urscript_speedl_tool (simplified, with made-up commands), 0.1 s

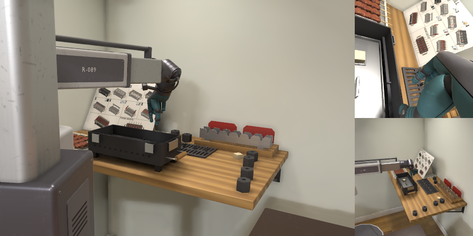R -84 279 1292, 1 100 0, -40 0 92, 24, tips 15 18 122, 15 77 123, 6 37 87, -9 31 78, -18 32 70. Base. Camera 427, 1 20 98, 100 -3 0

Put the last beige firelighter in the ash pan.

speedl(in_tool([-0.140, -0.043, 0.008, -0.02, -0.01, 0.69]), a=5)
rq_move(188)
set_thumb([0.000, 0.000, 0.000])
set_index([0.000, 0.000, 0.000])
set_middle([0.000, 0.000, 0.000])
set_ring([0.000, 0.000, 0.000])
set_little([0.000, 0.000, 0.000])
set_base([0.000, 0.000, 0.00])
